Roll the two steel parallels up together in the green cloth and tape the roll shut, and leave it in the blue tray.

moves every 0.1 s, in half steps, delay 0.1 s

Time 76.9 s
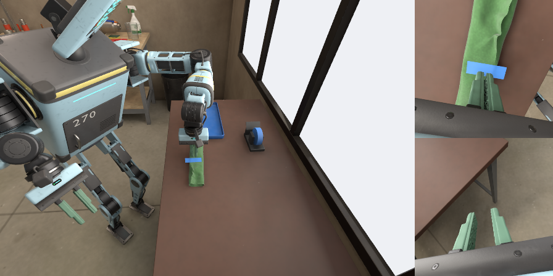C541 R429621310553579468448500415024e334578287 L490650393500600500400500495003e497579468

L492516497
L487532496
L490536497e499510490
L494528499e499504494
L498518500e500508498
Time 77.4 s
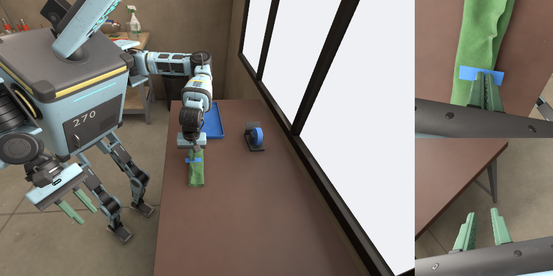C541 R429621310553579468448500415024e334578287 L488656392500600500400500495003e496581466

L500514502e502510500
L500516502
L498514502
L500502502
L502486502
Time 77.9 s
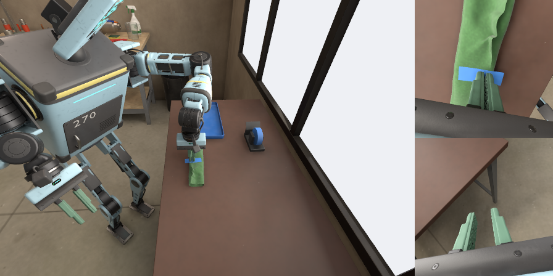C541 R428621310553579468448500415024e334579287 L488656392500600500400500495003e497582466

L512474501
L522468501500500500540
L520480502500500500540
L514490500500500500540
L508498501500500500540
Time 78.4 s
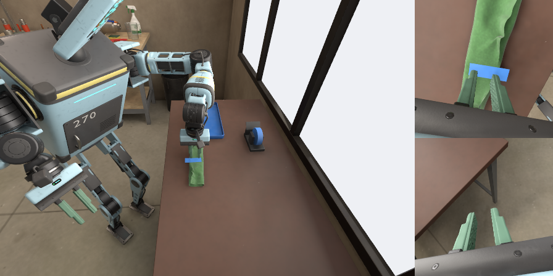C541 R429621310553579468448500415024e334579287 L492650392500600500400500496037e497580468

L502498500500500500532
L500500500
hold
hold
hold
L500514500
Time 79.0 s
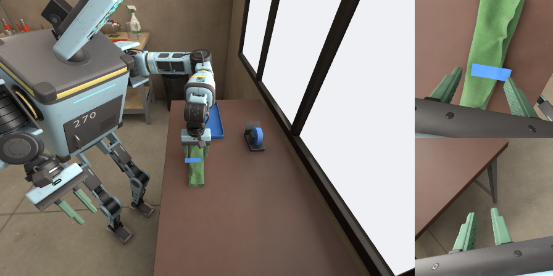C541 R429621310553579468448500415024e334579287 L493650392500600500400500495069e497579468

L500528500
L500534500
L500528500
L500520500
L500516500500500500489e499504494
